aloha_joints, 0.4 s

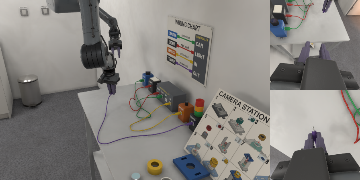R joints -13 38 -56 113 -8 -61 26, 177 -101 72, 15 16 -98, 72 -69 0, 12. L joints 52 58 -95 88 -44 37 7, 334 216 182, -25 -78 -57, -95 31 0, 30. Torso joints 694. Base. Camera -268 -1335 685, 39 82 -42, 90 -44 -1
[0.902, 1.011, -1.660, 1.530, -0.768, 0.651, 0.127, 0.32, -0.235, 0.662, -0.985, 1.971, -0.141, -1.071, 0.457, 0.12, 0.694, 0.000, 0.000, 0.000]

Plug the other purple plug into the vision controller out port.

[0.902, 1.011, -1.660, 1.530, -0.768, 0.651, 0.127, 0.32, -0.321, 0.656, -0.591, 1.946, -0.431, -1.028, 0.798, 0.00, 0.694, 0.000, 0.000, 0.000]
